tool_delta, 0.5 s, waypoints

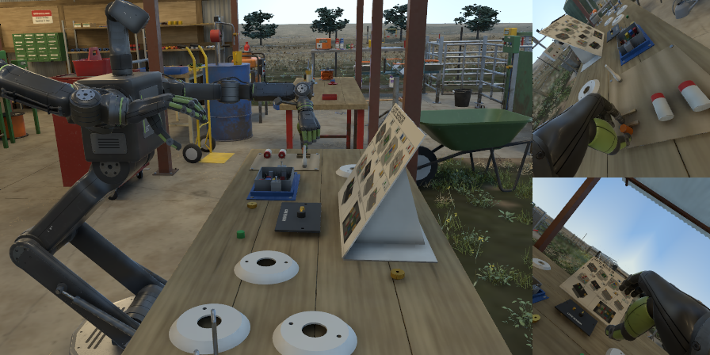R -181 215 1089, 69 72 11, 71 -70 10, 70, tips 15 5 125, 21 89 126, 4 89 125, -12 90 122, -27 91 108. L 133 431 1795, -1 100 -1, -13 1 99, 9, tips 15 -30 124, 15 -64 125, 6 -44 74, -9 -40 66, -21 -39 60. Base. Camera 460, -1 29 96, 100 3 0

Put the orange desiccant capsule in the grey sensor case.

R500500500500500500499t500500500i500500500m500500500r500500500l500500500 L500500500500500500494t500496500i501506500m500500499r500500500l500500500 B500500500
